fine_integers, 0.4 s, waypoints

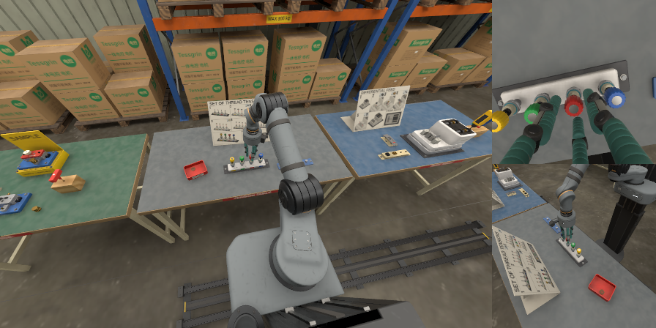R 650 1 104, 0 0 -100, 50 -87 0, 39. Camera 14 155 879, 60 -11 -80, -18 -98 0
65050,119,10449,30327,8139,32,3911

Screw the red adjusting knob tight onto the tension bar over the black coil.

65075,180,13952,30794,8265,1610,8446
